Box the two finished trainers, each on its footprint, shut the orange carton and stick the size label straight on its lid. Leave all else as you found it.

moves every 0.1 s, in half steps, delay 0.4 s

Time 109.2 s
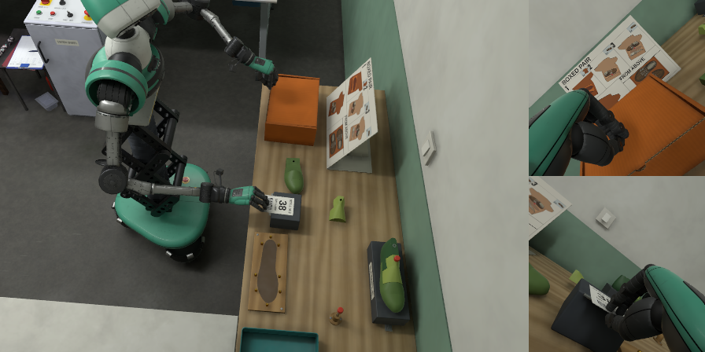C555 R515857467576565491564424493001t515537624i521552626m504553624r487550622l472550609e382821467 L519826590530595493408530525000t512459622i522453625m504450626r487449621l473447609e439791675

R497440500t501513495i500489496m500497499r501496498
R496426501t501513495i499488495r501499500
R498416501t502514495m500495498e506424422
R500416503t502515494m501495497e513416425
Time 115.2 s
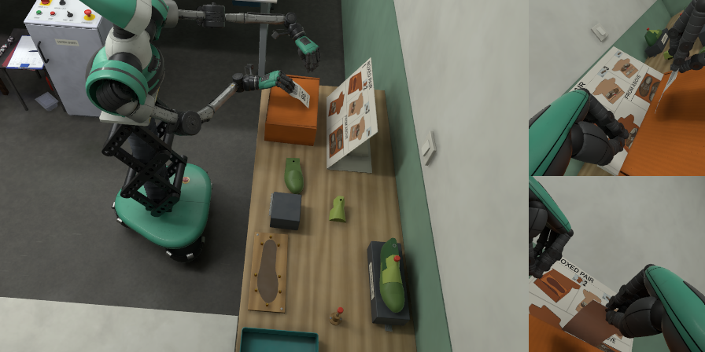C555 R543827593587547489547412494000t516540624i522550626m503551624r488545620l472549609e440813530 L563828619523590464450543576000t512459622i522454624m504450626r487449621l473447609e460786649

R475534502e500502498
R477528502e500502500 L500500500
R481522503e498502502
R488516500e498502502
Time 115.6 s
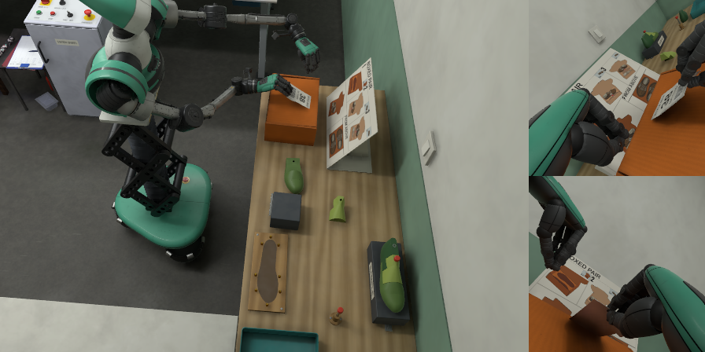C555 R540834594588547489546412494000t515541624i520550625m502550623r488545620l472549609e441812531 L563829619523590464451543576000t512460622i522454624m504450626r487449621l473447609e461785648

R492510501e498504502
Re500502502
hold
R500500500
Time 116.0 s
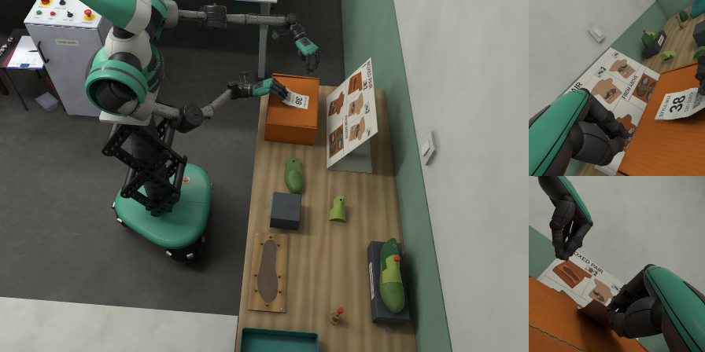C555 R536840595588547489546412494000t515541624i520550625m502550623r488545620l472549609e440812531 L563829619523591464451543576000t512460623i522454624m504450626r487449621l473447609e461785648

hold
hold
L497502491502502500500
Rt502521491i499481491m502491495 L495504481506504503500
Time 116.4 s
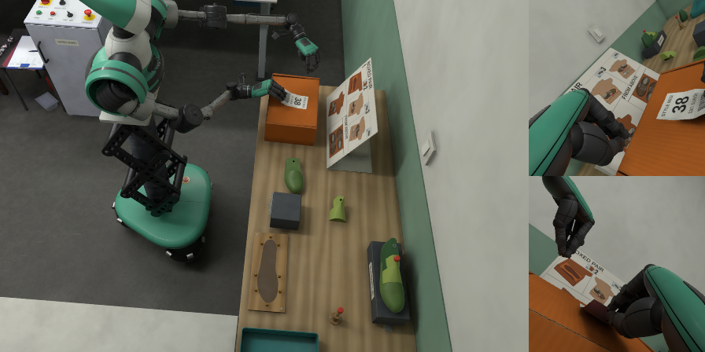C555 R535841595588547489547412494000t515541624i520550625m503550623r488546620l472549609e440813531 L563829619523591464451543576000t512460623i522454624m504450626r487449621l473447609e461785648

L492510464509508504500
L490514445511510506500t501498500
L486520432515512509500
L483520428515514509500
